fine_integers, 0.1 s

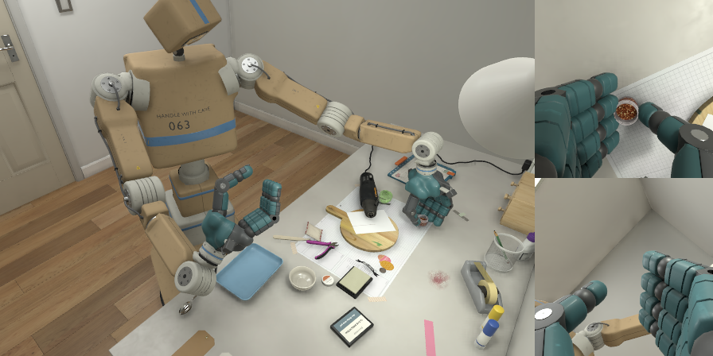R 609 20 1105, -25 72 65, 46 68 -57, 43, tips 0 -36 180, 43 33 184, 14 33 184, -14 33 184, -43 33 184. L 648 626 790, 17 11 -98, -4 -99 -12, 24, tips 0 32 181, 43 -18 184, 14 -18 184, -14 -18 184, -43 -18 184. Camera 1215 -252 1605, -72 36 -59, 44 90 0
60883,2025,110543,-7530,-4394,-3620,4328,0,-3584,18005,4273,3324,18374,1424,3324,18374,-1424,3324,18374,-4273,3325,18374,64846,62617,79043,-30150,691,-2603,2376,0,3157,18101,4273,-1798,18396,1424,-1802,18397,-1424,-1798,18396,-4273,-1796,18396

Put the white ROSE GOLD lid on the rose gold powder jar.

60846,2018,110572,-7531,-4398,-3622,4342,0,-3642,18016,4273,3315,18381,1424,3315,18381,-1424,3315,18381,-4273,3315,18381,64784,62634,79055,-30147,691,-2598,771,0,2356,17851,4273,-1398,18307,1424,-1456,18312,-1424,-1451,18311,-4273,-1396,18307
